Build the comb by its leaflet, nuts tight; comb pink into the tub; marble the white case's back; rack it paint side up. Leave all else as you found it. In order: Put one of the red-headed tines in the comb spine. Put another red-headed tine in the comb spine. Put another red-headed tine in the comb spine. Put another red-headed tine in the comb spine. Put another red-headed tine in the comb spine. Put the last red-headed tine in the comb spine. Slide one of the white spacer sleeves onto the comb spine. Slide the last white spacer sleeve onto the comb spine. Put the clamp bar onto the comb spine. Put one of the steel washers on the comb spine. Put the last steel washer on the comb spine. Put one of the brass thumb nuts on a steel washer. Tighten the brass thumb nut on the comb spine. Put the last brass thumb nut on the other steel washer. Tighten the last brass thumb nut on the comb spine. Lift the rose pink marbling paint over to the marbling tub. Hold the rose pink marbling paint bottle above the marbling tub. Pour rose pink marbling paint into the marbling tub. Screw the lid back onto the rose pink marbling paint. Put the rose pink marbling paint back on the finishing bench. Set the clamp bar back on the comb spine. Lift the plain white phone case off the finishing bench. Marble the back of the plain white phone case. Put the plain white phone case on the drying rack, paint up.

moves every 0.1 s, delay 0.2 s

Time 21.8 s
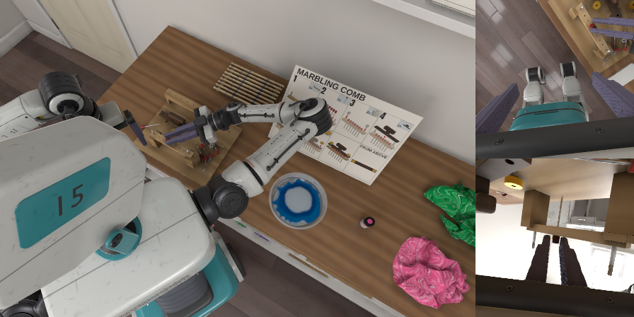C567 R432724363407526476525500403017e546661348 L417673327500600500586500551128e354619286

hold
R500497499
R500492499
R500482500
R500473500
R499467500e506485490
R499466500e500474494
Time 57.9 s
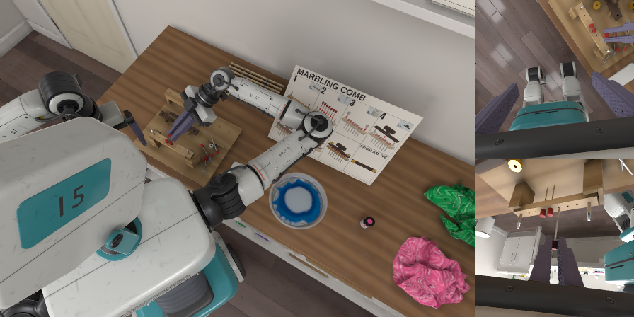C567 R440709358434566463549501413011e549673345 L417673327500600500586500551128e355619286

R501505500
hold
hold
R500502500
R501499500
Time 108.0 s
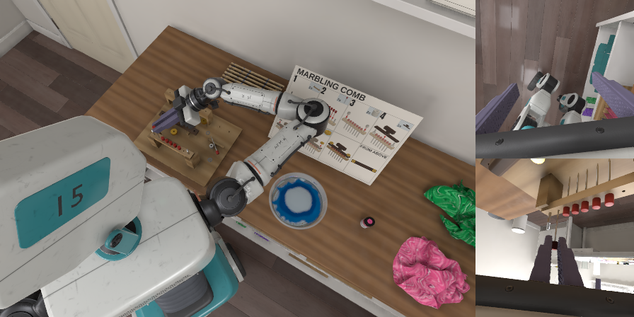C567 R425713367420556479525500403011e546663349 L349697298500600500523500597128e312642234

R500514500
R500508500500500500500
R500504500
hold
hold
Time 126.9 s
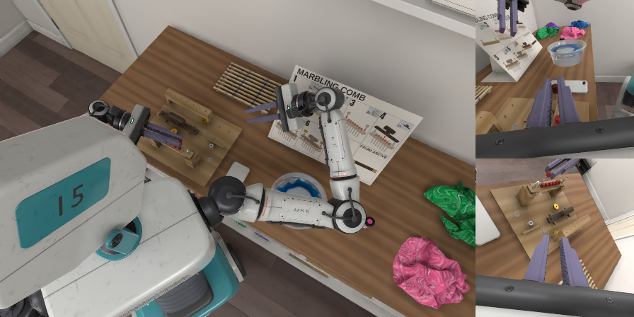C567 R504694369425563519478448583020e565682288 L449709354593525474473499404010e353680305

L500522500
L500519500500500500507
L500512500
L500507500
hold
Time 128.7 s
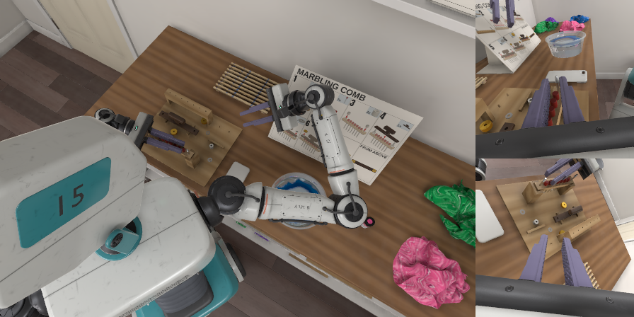C567 R499700369430570514468453582028e566679292 L448719352593526474473500404017e353685304

R465544497495485479500 L470492461e457490472
R465543498494485479500 L467494457
R468540498494485481500 L466495455
R471535498495487483500 L466496455
R479525498496490488500 L469496459
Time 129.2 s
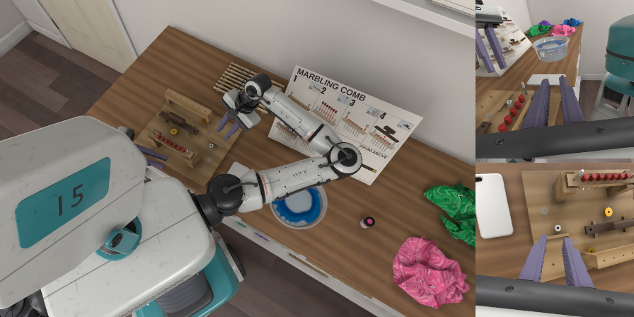C567 R480724367463592490432481571028e561669324 L435714334593526475474500403017e331680290

R487515499498494493500 L474496465
R495507500499498497500 L482497474
L488498484
L494500493
hold
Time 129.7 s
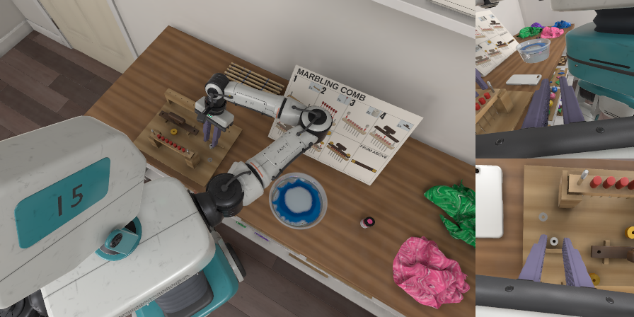C567 R470736366485596479420500560028e548669347 L419712313593525475474500403017e316677269

hold
hold
R499503500500499500500
R499507499
R499512499
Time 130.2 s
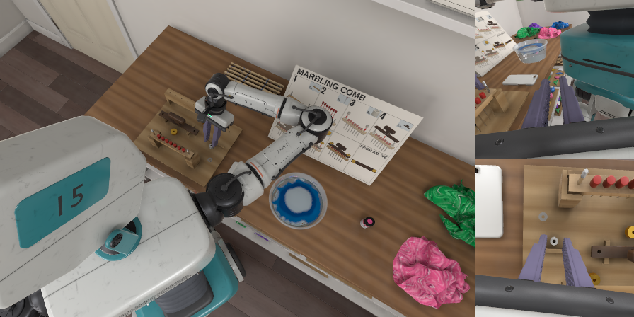C567 R471736366484596479420500560028e548669347 L418712312593525474473500404017e316677268

R499515498
R499515498
R499513499
R499509499
R500506499
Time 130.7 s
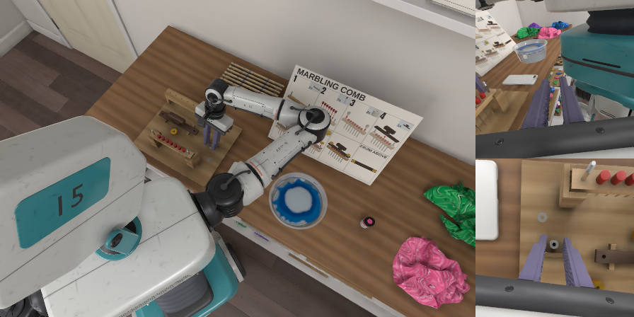C567 R470742365485596479419500559028e548670347 L418712312593525474473499404017e316677269

R500503500501500500500
hold
hold
R500500500500500500495
hold
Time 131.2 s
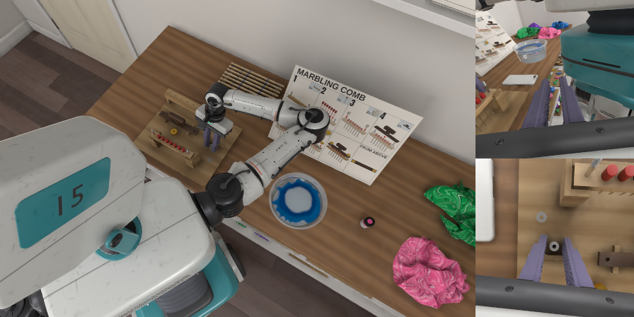C567 R470745365485597479419500559028e547670347 L418712312593525474473499404017e316677269

hold
R500500500500500500495
hold
R500500500500500500495
hold
R500500500500500500495
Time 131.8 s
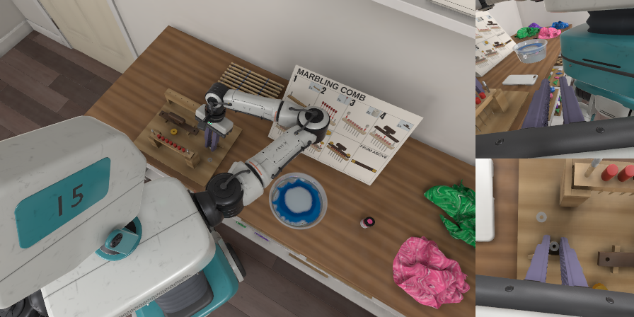C567 R470745365485597479419500559018e548670347 L418712312593525474473499404017e316677269

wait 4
R500496500500499500500
R499491500500497500500
R498483498500493500500
R497474496501487499500
R493466492501480499500e489493513
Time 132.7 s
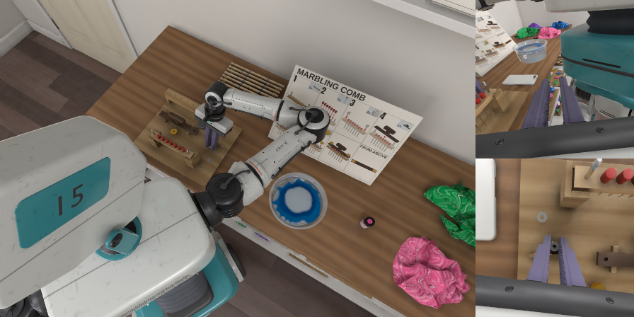C567 R470743365485597479417500556015e547670348 L418712312593525474473499404017e316677269

R488462488501474499500e482490518 Le500499500
R481462483500471499500e474490524
R477464479499470499500e467489527
R476467478499470500500
R477473478498473500500
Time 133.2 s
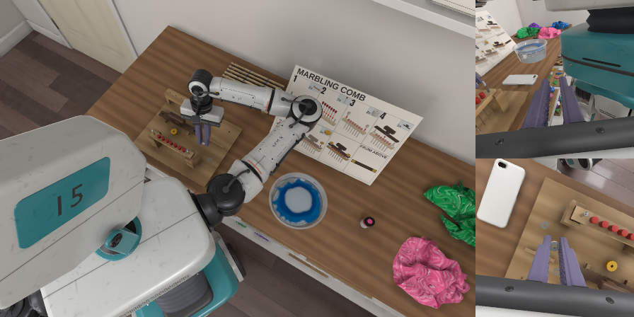C567 R464725360495597477402500521015e540666355 L418712312593525474473499404017e316677269

R482485483498479500500
R487495489498486500500 L500500500
R493502494499493500500
R498506498
R500505500
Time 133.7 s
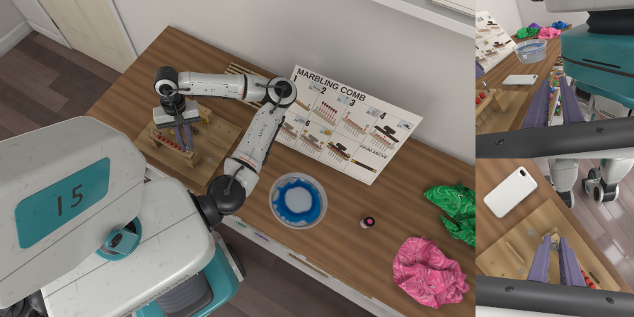C567 R453714350507597475403500476015e523662366 L418712312593525474473499404017e316677269

R500502500500500501500
hold
hold
hold
R500501500
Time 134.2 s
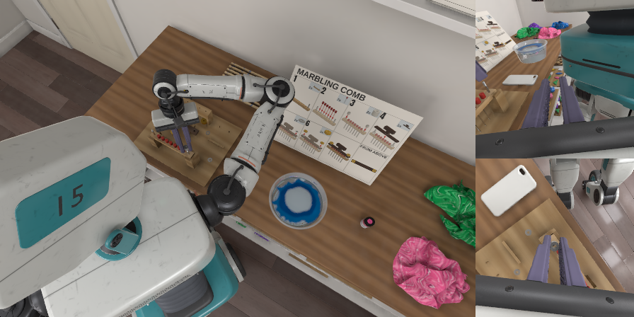C567 R453715349506597475403500474015e523662366 L418712312593525474473499404017e316677269

R500503500
R501504501499500500500
R501505501
R500507500
R500506500
R500504500
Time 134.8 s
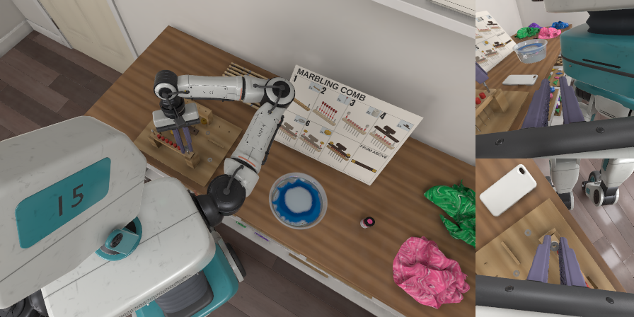C567 R453717349506596474403500474015e523663366 L418712312593525474473499404017e316677269

hold
R500501500
hold
hold
R500505500
R500509500
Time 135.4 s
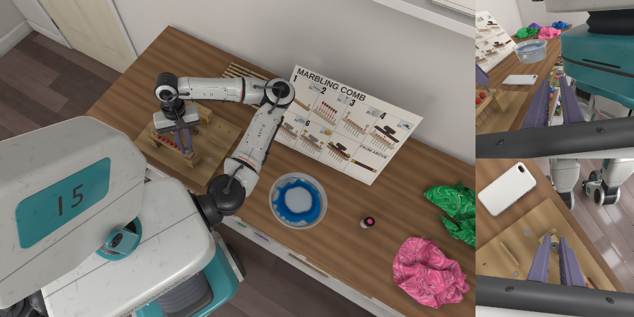C567 R453719349506596475403500474015e523664366 L418712312593525474473499404017e316677269

R500513500
R500515500500500500510
R500511500500500500509
R500506501
hold
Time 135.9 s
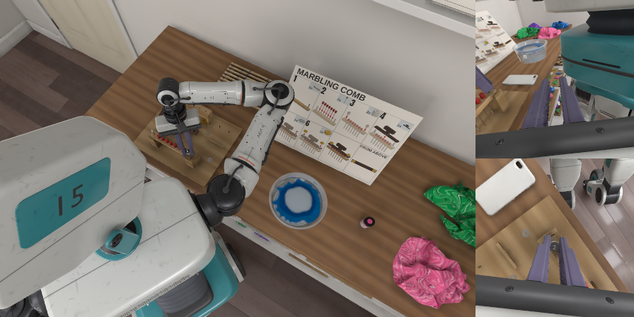C567 R453725349507596474403500474015e523666366 L418712312593525474473499404017e316677269

hold
hold
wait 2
R500496500 L495502496
R500491501 L489505491
R499484502500502501500e500492499 L481510484
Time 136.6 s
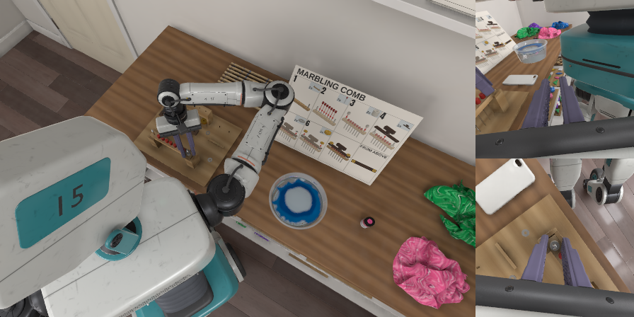C567 R453726350506596474403500474024e524667366 L418712312593525474473499404017e316677269

R498477505499506502500e505489497 L473515478
R499474513498512504500 L466518472
R499474523497517507504 L463520470
R501479535495521509500 L465519472
R502485545493523509500 L470516475
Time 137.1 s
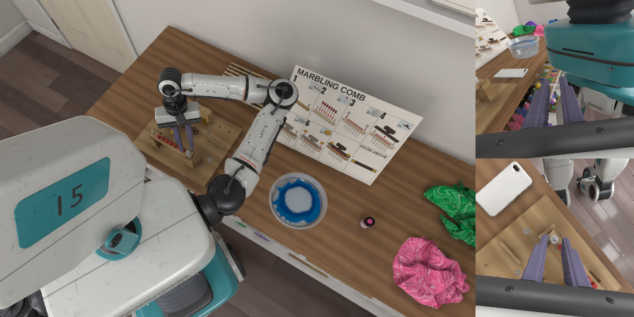C567 R453716353500596473401496484024e526663364 L406718302593525474474500404017e311679256

R502492552491524509500 L478512482
R502496555490525510500 L486508489
R503498556489525509500 L494504495
R504499557488525509500
R503502555487524509500
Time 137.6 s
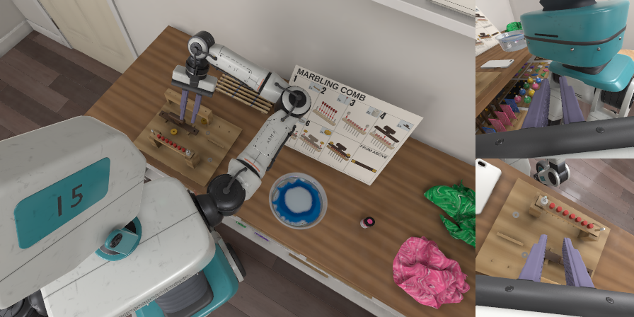C567 R453708378470589465406480529028e534665360 L392726291593525474474500404017e309680242

R502507552486523509500e486505509 Le500500501
R500518543484522509500
R500530533482521508500
R499542524482520508500
R498547518483518508500
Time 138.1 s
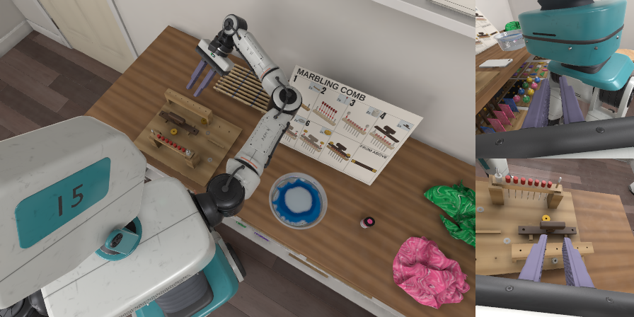C567 R455713408437568463436482575028e526671365 L392726290593525474473499404017e309680242

R499545512485513506500
R499538508490509504500
R499526504495505502500
R499514502
R499506501500501500500
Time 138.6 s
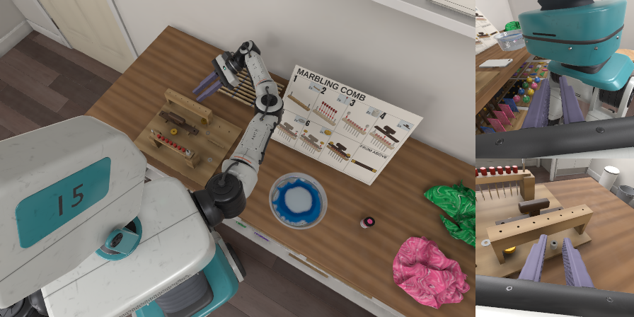C567 R454734415421550464458499591028e518683367 L392726290593525474473499404017e309680242

hold
hold
hold
R497503498
R494505496500500499500
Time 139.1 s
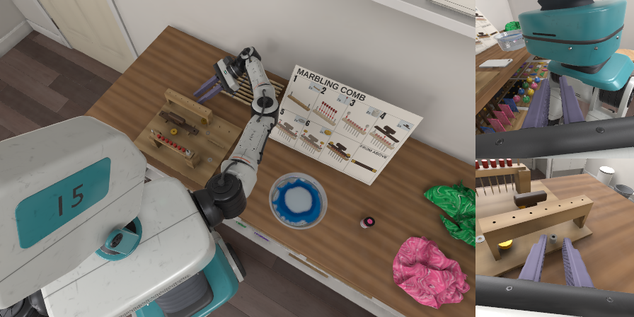C567 R454738416420549465460500592028e517685367 L392726290593525474473499404017e309680242

R490507494
R488509493
R488509494
R489507496
R491505496
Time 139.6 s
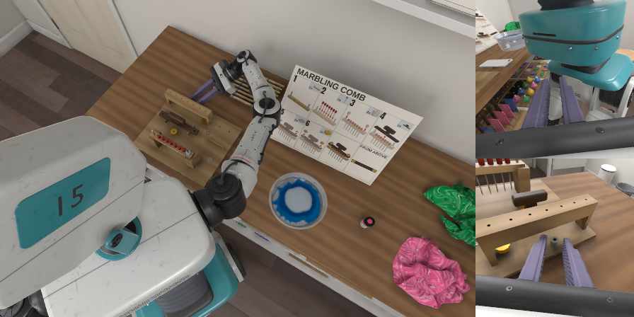C567 R450741413421550465460500592028e518686366 L392726290593525474473499404017e309680242

R494504497
hold
hold
R499500500500500500495
hold
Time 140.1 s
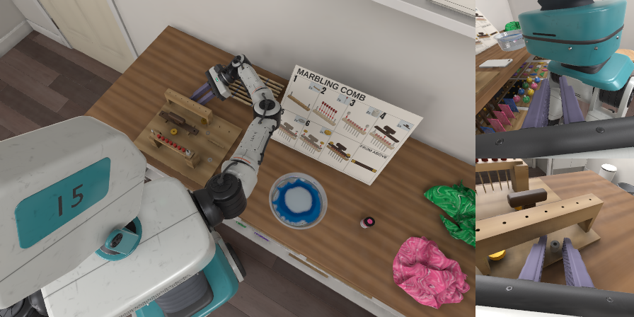C567 R446744411421550465460500592028e519687366 L392726290593525474473499404017e309680242

R500500500
hold
hold
R500500500500500500495
hold
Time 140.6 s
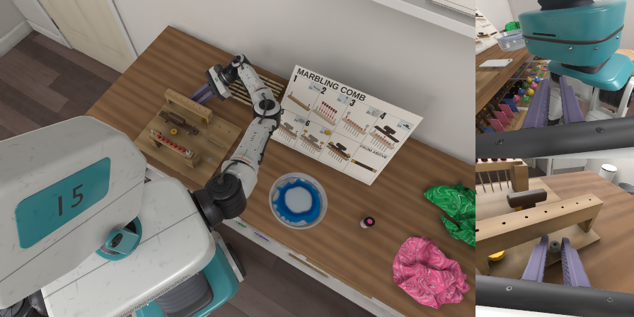C567 R446744411421550465460500592023e519687366 L392726290593525474473499404017e309680242

R500500500500500500495
hold
R500500500500500500496
hold
R500500500500500500496
R500500500500500500505
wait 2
R503498502
R507495503500501499500
R513492506498503496500
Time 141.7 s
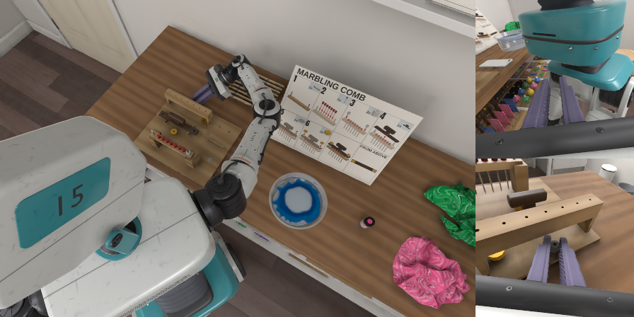C567 R446744411421550465460500592015e519687366 L392726290593525474473499404017e309680242

R518489508496506491500
R518486507493511484500
R515482505490516478500e521470494
R508477500489522474500
R501473496489526472500
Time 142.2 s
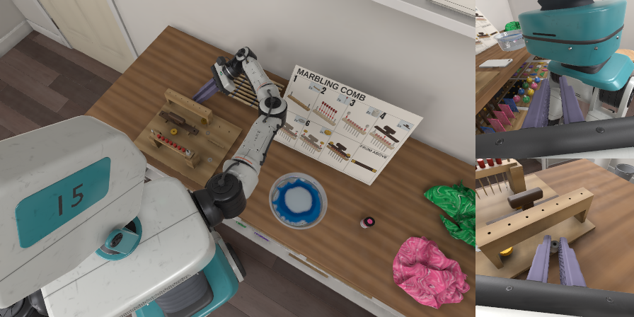C567 R453739415425559470470511595015e524682365 L392726290593525474473499404017e309680242

R497471494490529472500
R495470493491531472500
R492475489494534473500
R489481485497535475500
R485488481500536477500
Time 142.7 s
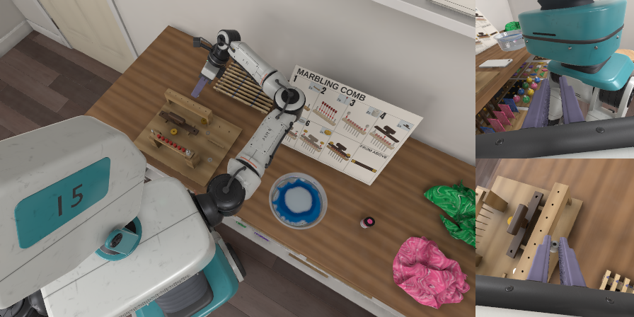C567 R454722412457590489537529588015e530663362 L392726290593525474473499404017e309679242

R482493478503537478500
R480496476506538480500e464476513
R480496475509539481500 Le500498502
R480495474512539483500
R480494474515539484500
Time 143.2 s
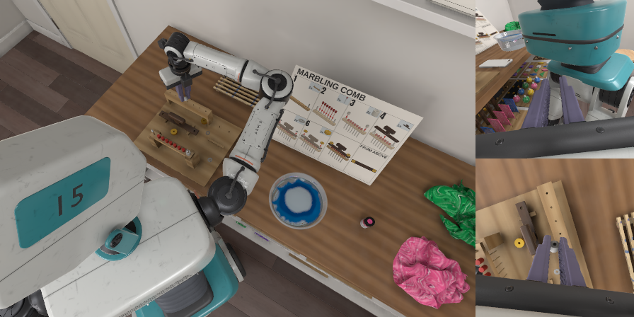C567 R446718402494599509588501548015e519654367 L392726290593525474473499404017e309680242

R479493474519538485500
R478492473523537486500e421472492
R478492473526536488500e417466478
R478490473529534490500e419480472
R478491473531530491500e421490464
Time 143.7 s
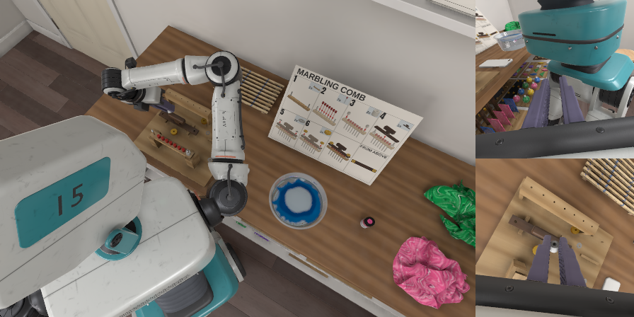C567 R434714388538588529591470473015e483641369 L392726290593525474473499404017e308679242

R478493473532527492500e422494453
R481497477529521494500e438505458
R486503483522514496500
R493509490513508498500
R497510496505504499500
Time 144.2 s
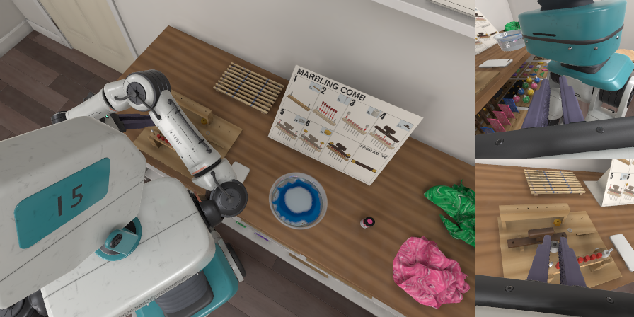C567 R423710373571557542556491418015e441635348 L392726290593525474473500404017e308679242

R499507499501501500500
hold
hold
R500500500500500500500
hold
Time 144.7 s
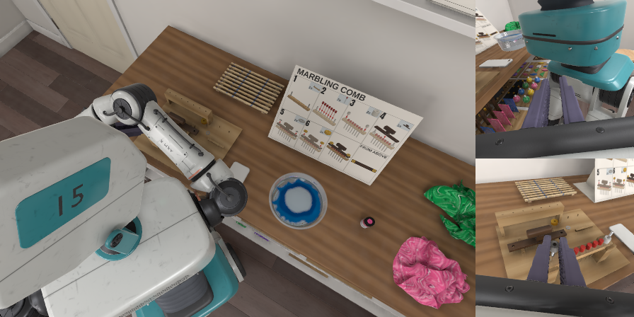C567 R421714371575550543549500413015e435641345 L392726290593525474473499404017e308679242

hold
R500501500
R500502500
R500503500
R500505500500500499500
R500507500
R500507500
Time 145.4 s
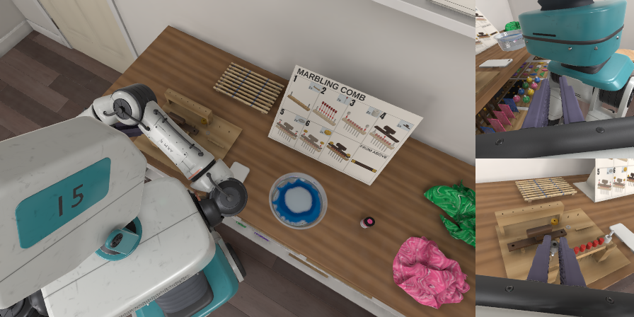C567 R421714371575550543549500413015e434641345 L392726290593525474473499404017e308679242

R500505500
R500503500
hold
hold
R500504500
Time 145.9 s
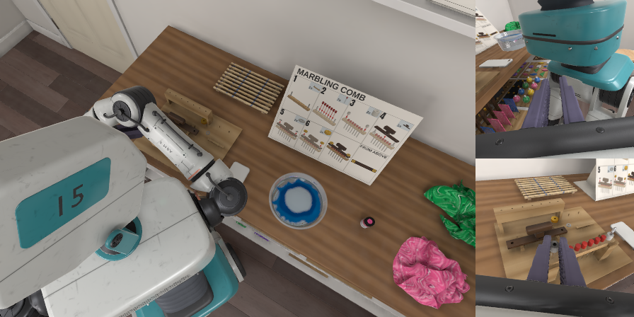C567 R421717371576550543549500413015e433644345 L392726290593525474473499404017e308679242

R500508500
R500512500
R499514500500500500510
R499510500500500501509
R500506500
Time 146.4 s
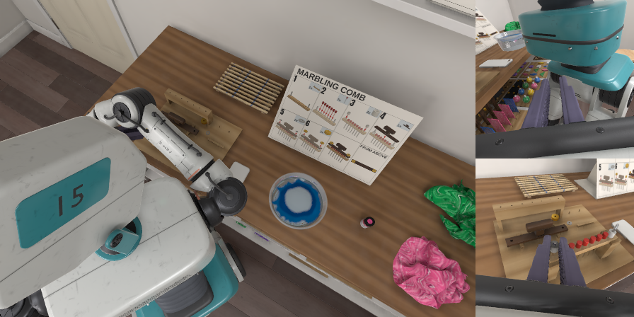C567 R421721371576549543549500413015e433646345 L392726290593525474473499404017e308679242

hold
R500501500
hold
hold
hold
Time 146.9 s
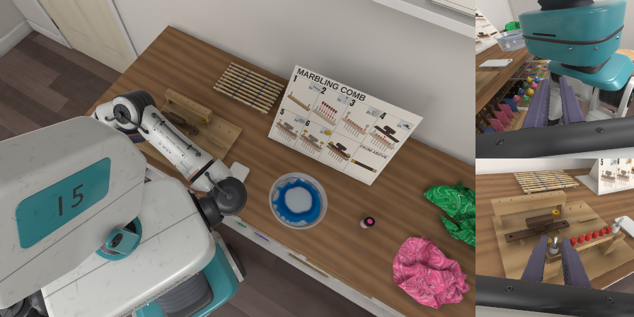C567 R421724371575550543549500413024e432648345 L392726290593525474473499404017e308679242

hold
R500496500498499500500
R500493500495497500500
R502492502488493500500
R504493505480488500513
R506496509472481501500
R509501512467476502500
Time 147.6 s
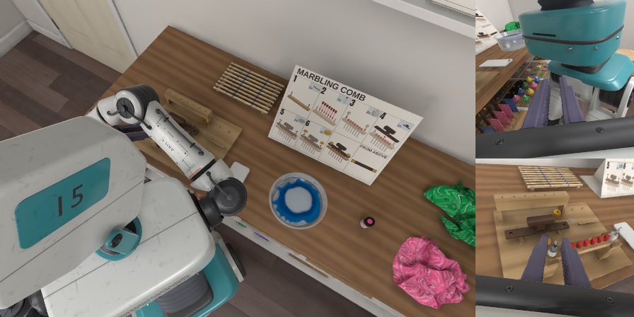C567 R421721371572556541556488418024e435644347 L392726290593525474473499404017e308679242

R512505514466473503500 L500500500
R512507515468470503500
R512507515470468504500
R512506515472467506500
R512506515474465507500
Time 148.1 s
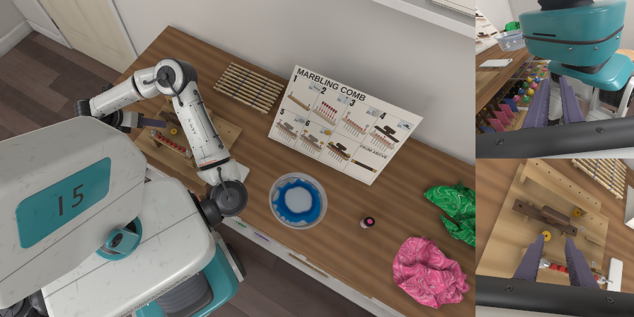C567 R427723379550581531586457474037e459637361 L392726290593525474473499404017e308679242

R512506515476463508500
R512505515479462510500
R511504515482462511500e553513504
R510504513485464512500e546514501
R509504511488467511500
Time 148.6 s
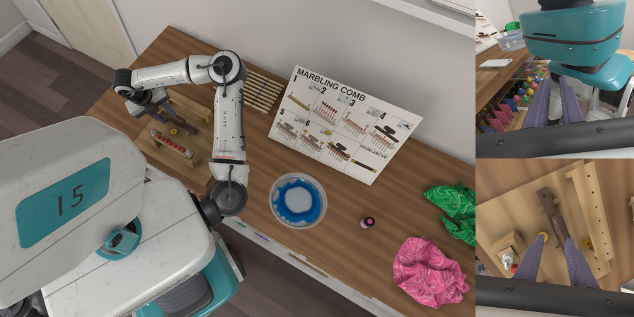C567 R433725387520597514582476552037e490641369 L392726290593525474473499404017e308679242

R507503509492475508500
R504501506495485505500
R502500502498493503500
hold
hold
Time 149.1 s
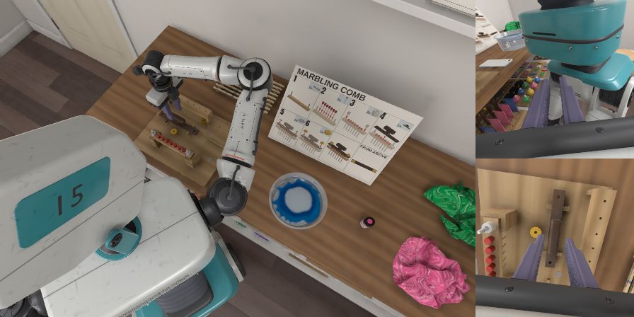C567 R437727392500600501551499586037e508649369 L392726290593525474473499404017e308679242

hold
R500504500499500499500
R500508500
R500513499
R500515499499500500500
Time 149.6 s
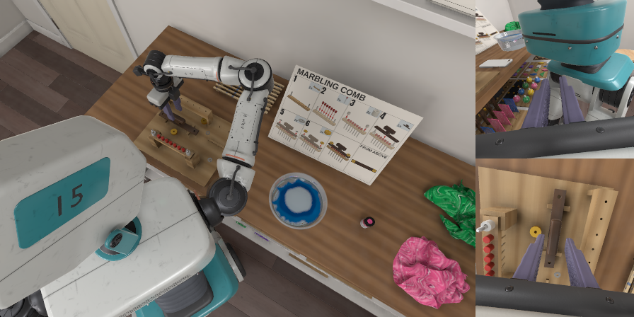C567 R437728392500600500551500586037e508649369 L392726290593525474473499404017e308679242

R500514500
R500513500
R500510500
R500507500
hold
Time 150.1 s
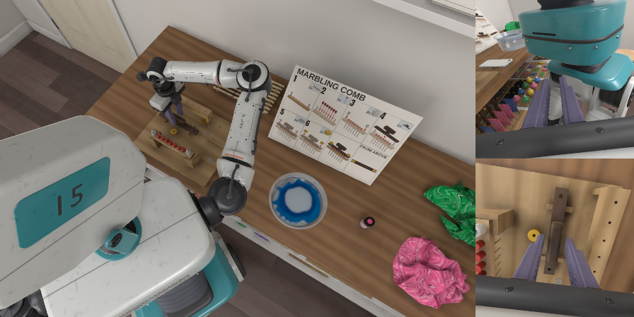C567 R437735391501600499551500586037e507652370 L392726290593525474473499404017e308679242

hold
R500500500500500500492
hold
hold
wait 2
R500500500500500500492
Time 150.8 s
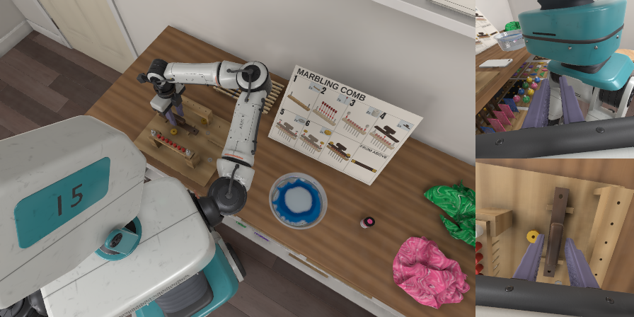C567 R437737391500600499551500586033e507653370 L392726290593525474473499404017e308679242

hold
R500500500500500500492
hold
hold
hold
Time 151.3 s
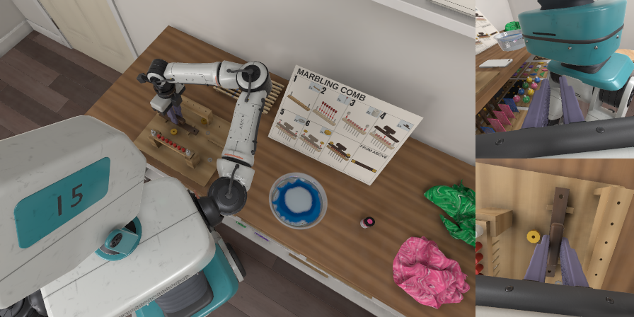C567 R437737391500600499551500586019e507653370 L392726290593525474473499404017e308679242

R500500500500500500492
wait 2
R500496500
R500492499
R500485494
R499478487
R499471478e505483494
R499467470
R499464463
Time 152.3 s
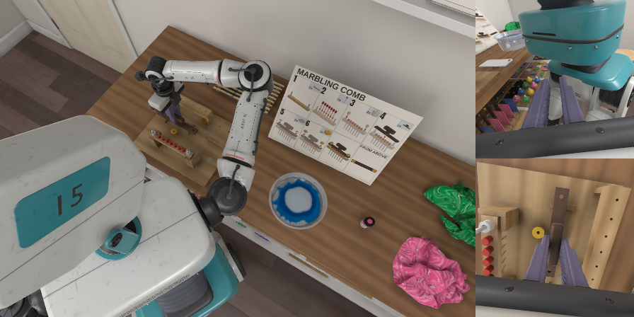C567 R437730389500600500551500586019e508650370 L392726290593525474473499404017e308679242

R498464460
R498468461
R499474464
R499485472
R499495481
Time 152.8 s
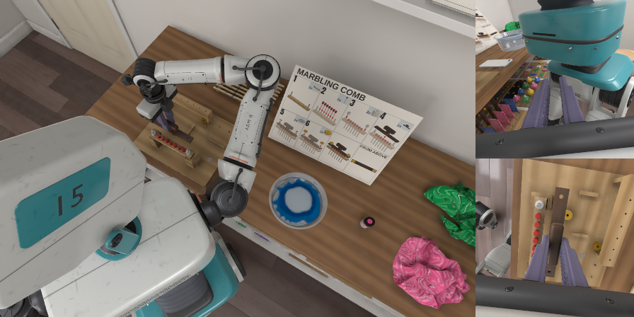C567 R436710367500600500551500586019e511639365 L392726290593525474473499404017e308679242

R500502491
R499505497
hold
hold
R500500500
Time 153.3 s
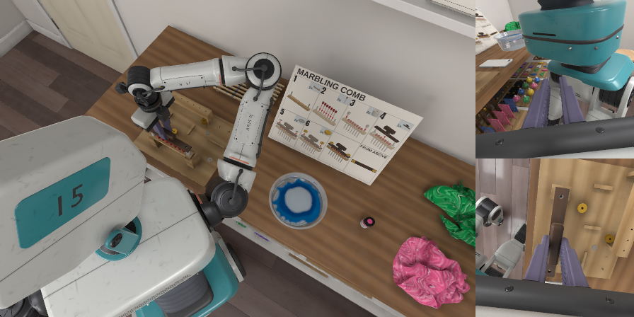C567 R436709360501600499551500586019e511639365 L392726290593525474473499404017e308679242

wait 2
R500501500
hold
R501502500500501500500
R501504500
R501506500
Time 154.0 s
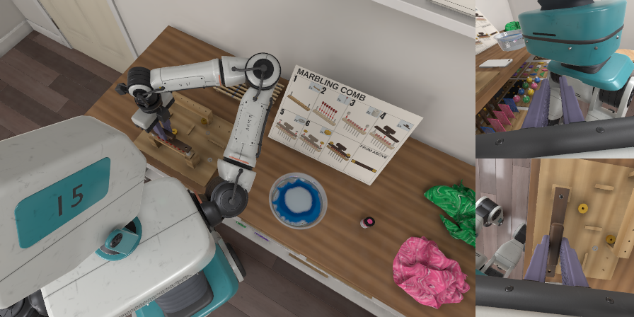C567 R436710360501600499551500586019e511639365 L392726290593525474473499404017e308679242

R500507500
R500506500
R500505500
hold
hold
